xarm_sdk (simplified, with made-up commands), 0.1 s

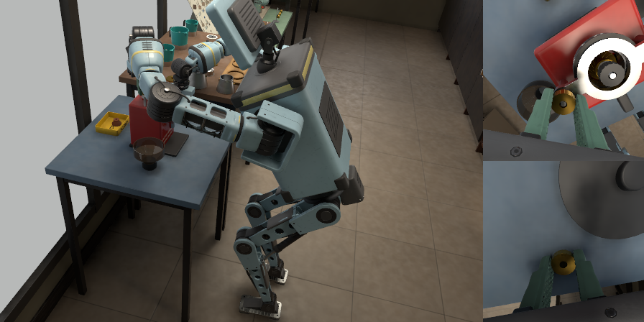R 535 -249 776, 0 1 -100, 100 0 0, 26. L 567 60 1023, 0 0 -100, -71 -71 -1, 26. Base. Camera -56 1448 1837, 13 -79 -59, -97 -23 9
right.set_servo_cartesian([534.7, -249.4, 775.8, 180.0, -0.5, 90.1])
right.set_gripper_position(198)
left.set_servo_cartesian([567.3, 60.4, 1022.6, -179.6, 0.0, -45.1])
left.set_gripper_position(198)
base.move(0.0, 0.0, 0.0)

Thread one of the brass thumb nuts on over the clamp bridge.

right.set_servo_cartesian([534.8, -249.6, 775.8, 180.0, -0.5, 90.1])
right.set_gripper_position(0)
left.set_servo_cartesian([567.3, 60.4, 1020.1, -179.6, 0.0, -39.5])
left.set_gripper_position(0)
base.move(0.1, 0.0, 0.0)
